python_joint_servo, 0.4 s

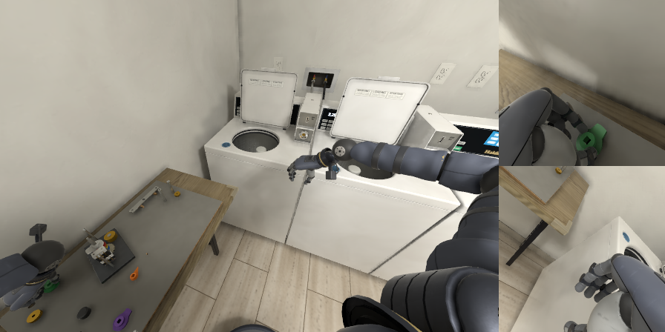R joints 102 80 -118 100 104 -36 -35, 518 -398 1014, 11 -7 -99, 73 68 3, 39, tips 15 19 125, 21 74 126, 4 74 125, -12 74 122, -28 76 110. L joints 70 63 -102 91 46 -85 155, 494 506 890, 25 8 -97, 30 -95 0, 9, tips 15 -30 124, 16 -65 126, 6 -44 70, -10 -40 62, -21 -40 56. Torso joints 788. Base. Camera 129 -30 1508, 71 -27 -65, -35 -94 0
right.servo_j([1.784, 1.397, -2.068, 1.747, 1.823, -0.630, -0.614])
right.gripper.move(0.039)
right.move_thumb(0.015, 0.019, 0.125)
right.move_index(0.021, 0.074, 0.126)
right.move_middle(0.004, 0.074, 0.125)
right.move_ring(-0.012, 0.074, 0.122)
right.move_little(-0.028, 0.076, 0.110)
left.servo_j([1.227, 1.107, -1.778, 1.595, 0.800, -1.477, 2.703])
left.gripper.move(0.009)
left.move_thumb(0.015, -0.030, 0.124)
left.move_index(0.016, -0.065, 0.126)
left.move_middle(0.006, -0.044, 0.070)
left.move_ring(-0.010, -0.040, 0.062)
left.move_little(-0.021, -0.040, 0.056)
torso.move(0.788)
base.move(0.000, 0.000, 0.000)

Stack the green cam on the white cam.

right.servo_j([1.783, 1.396, -2.068, 1.745, 1.827, -0.629, -0.618])
right.gripper.move(0.040)
right.move_index(0.021, 0.075, 0.126)
left.servo_j([1.291, 1.109, -1.734, 1.691, 0.817, -1.587, 2.666])
left.gripper.move(0.000)
left.move_thumb(0.015, -0.037, 0.122)
left.move_index(0.016, -0.058, 0.123)
left.move_middle(0.007, -0.044, 0.066)
left.move_ring(-0.010, -0.041, 0.058)
left.move_little(-0.021, -0.040, 0.053)
base.move(0.000, 0.000, -0.001)
